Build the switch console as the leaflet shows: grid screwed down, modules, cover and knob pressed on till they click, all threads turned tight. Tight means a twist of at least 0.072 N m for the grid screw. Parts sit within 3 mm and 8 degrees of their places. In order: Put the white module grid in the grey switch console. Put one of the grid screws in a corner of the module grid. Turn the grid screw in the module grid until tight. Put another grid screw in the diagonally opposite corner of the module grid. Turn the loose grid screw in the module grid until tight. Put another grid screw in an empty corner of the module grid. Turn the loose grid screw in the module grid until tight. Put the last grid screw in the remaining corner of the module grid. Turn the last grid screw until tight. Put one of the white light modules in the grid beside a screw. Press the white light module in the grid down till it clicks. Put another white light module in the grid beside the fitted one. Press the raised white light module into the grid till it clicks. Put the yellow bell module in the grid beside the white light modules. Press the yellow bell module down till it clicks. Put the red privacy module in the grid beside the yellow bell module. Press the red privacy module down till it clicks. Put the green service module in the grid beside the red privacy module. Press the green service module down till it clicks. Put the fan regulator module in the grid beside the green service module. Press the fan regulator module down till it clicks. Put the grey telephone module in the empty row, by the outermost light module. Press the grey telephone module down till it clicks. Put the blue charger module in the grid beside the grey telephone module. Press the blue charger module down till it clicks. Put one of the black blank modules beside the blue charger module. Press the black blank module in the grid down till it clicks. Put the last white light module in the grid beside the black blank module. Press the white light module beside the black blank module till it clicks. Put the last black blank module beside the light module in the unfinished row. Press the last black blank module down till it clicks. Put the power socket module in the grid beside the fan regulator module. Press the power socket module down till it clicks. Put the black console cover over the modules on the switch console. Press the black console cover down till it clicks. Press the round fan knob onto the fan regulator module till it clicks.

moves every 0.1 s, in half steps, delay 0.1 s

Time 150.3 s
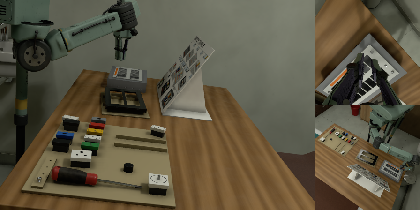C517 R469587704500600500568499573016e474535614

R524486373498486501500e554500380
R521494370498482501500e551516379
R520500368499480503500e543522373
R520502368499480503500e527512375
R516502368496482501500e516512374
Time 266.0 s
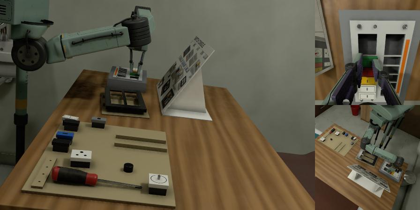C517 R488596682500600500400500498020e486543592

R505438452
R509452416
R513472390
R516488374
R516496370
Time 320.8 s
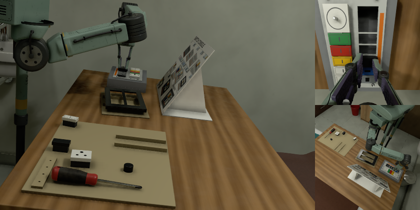C517 R473596695501600500400501498020e482543605

R502524499
R502520499
hold
hold
R502498499
R501478496498500501538
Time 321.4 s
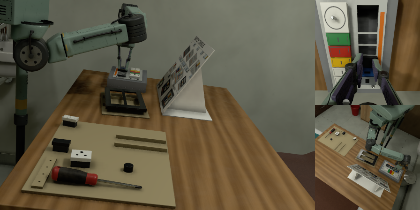C517 R473597694500600500400500498020e482543605

R502452476
R504436450500502500500
R506450413
R507472385500504500500
R508488370500504500500
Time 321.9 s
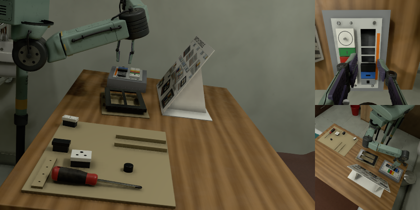C517 R474585678501600500400501499051e484536589

R506496369498504501500
R506500369498504501500
R504500370499504503500
R502502370499506503500e487516376
R499502369e479522376
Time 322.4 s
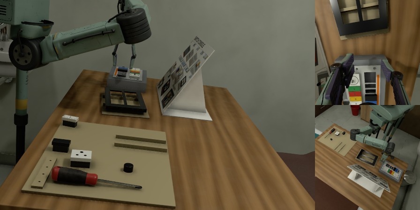C517 R475585643501600501400501504058e484537554

R497500370496504501500e468522376
R496500370496504501500
R493502369496506501500
R492502367
R490500368499504503500e407510378
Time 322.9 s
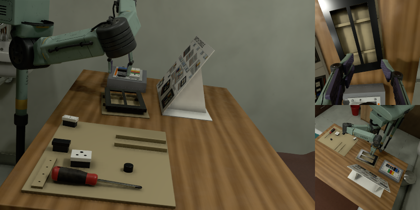C517 R473585609501600500400501508058e471544521

R487500369499504503500e381490380
R482500367498506501500e364494388
R476500369e352498403
R473500372498504501500e347504417
R471500373499504503500e336502436
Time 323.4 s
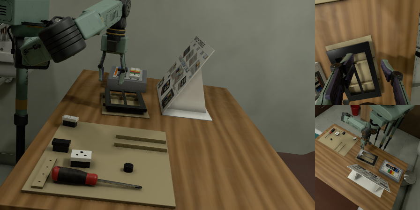C517 R468585575501600501401501512058e435544493

R465500374499506503500e326498454
R456500373e315496473
R448502378498504501500e314496494
R444508388498504501500e325500514
R445520401498504501500e344506526
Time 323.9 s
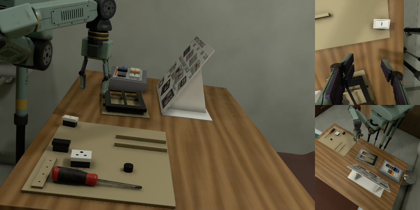C517 R456586543500600501401500516058e388545488

R447530419498504501500e368504535
R457542443e404512529
R472546467e446524514
R486540484
R496528493
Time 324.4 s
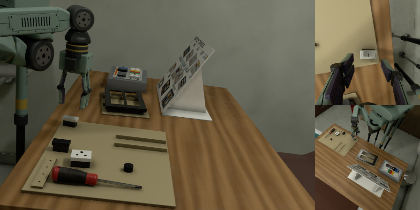C517 R447596530500600500402500518058e365550493

hold
R500504500
R500500500
hold
R500502500
R500510500
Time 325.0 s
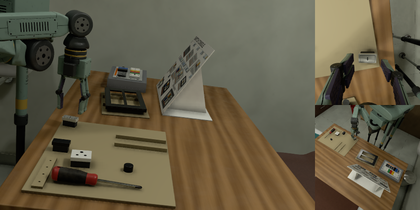C517 R447598530500600500402500518058e365551493

R502518499500498500500
R502522499
R500522500
R500520500
R500516500
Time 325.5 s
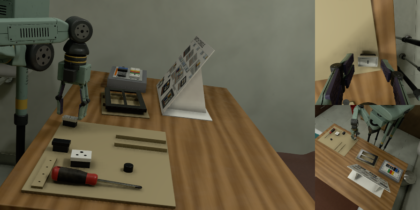C517 R447603530500600500401500517058e365554492

hold
hold
R499500498
R499500498500500500475
hold
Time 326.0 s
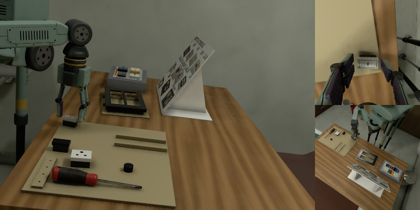C517 R447604529500600500401500517058e365554492

hold
hold
hold
hold
hold
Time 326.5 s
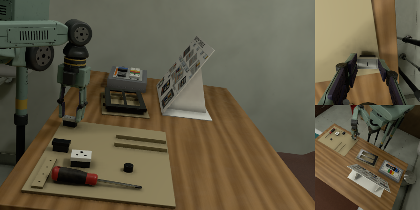C517 R447604529500600500401500517044e365554492

hold
hold
hold
hold
R501482502
R501462502
